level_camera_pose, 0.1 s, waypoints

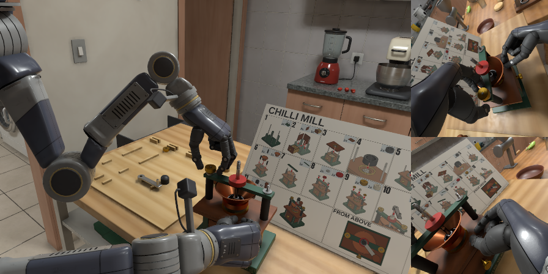R 85 404 492, 15 41 90, 99 -1 -16, 0, tips 19 34 124, 17 55 124, 6 44 73, -10 40 64, -21 40 58. L 22 331 592, 1 100 0, -96 1 27, 32, tips 15 -24 124, 24 -70 125, 6 -70 125, -10 -41 64, -22 -40 57. Base. Camera 1392, 1 40 92, 100 -3 0
R521601373515541590599499484000t500500500i500500500m500500500r500500500l500500500 L506583398501600500404501527032t500500500i500500500m500500500r500500500l500500500 B500500500

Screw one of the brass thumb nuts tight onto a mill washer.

R521604373514543589599500485003t497499500i498505502 Lt500500499r500500501l501501503 B501500500
